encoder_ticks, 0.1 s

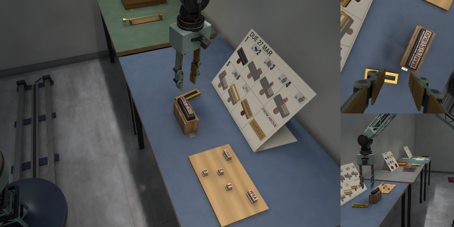R joints 1 48 86 0 46 74, 911 -11 156, 0 0 -100, -97 -26 0, 56. Torso joints 163. Camera 586 -728 818, 23 64 -74, 94 -33 0
2057,2595,3029,2052,2570,2889,56,163

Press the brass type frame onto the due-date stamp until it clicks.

2030,2625,2988,2049,2578,2658,56,163
